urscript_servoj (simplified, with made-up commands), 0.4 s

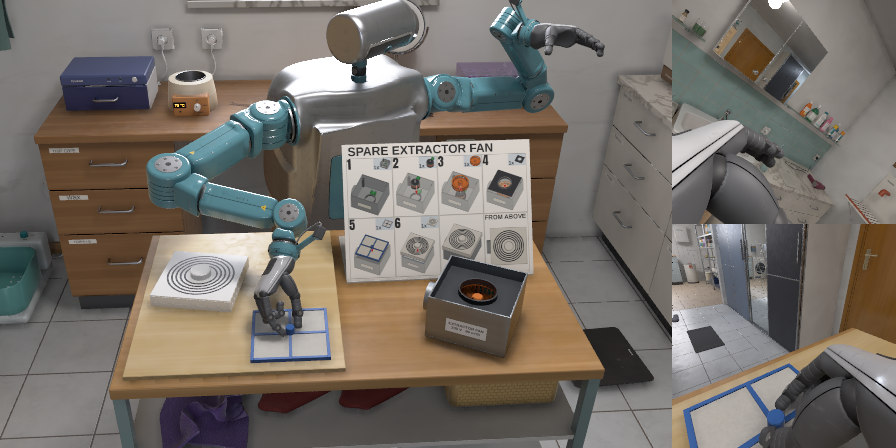R joints 89 70 -89 120 29 -84 148, 570 -395 913, 62 14 -78, 21 -98 0, 10, tips 15 30 124, 16 66 125, 6 44 74. L joints 36 78 45 141 63 -92 128, 404 389 1309, 91 -40 -11, -41 -91 -5, 96, tips 15 12 123, 21 -106 124, 4 -106 125. Torso joints 224. Base. Camera 1605 -817 1818, -76 39 -52, 45 89 1
right: servoj([1.5510, 1.2295, -1.5455, 2.0939, 0.5054, -1.4637, 2.5790])
right: rq_move(228)
right: set_thumb([0.015, 0.030, 0.124])
right: set_index([0.016, 0.066, 0.125])
right: set_middle([0.006, 0.044, 0.074])
left: servoj([0.6252, 1.3642, 0.7837, 2.4639, 1.0946, -1.6027, 2.2280])
left: rq_move(0)
left: set_thumb([0.015, 0.012, 0.123])
left: set_index([0.021, -0.106, 0.124])
left: set_middle([0.004, -0.106, 0.125])
set_torso([0.224])
set_base([0.000, 0.000, 0.0000])

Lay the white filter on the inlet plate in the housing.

right: servoj([1.5870, 1.2303, -1.5896, 2.0951, 0.5095, -1.4570, 2.5921])
right: rq_move(250)
right: set_thumb([0.015, 0.036, 0.124])
right: set_index([0.016, 0.061, 0.125])
right: set_middle([0.006, 0.043, 0.074])
left: servoj([0.6256, 1.3654, 0.7833, 2.4633, 1.0950, -1.6021, 2.2287])
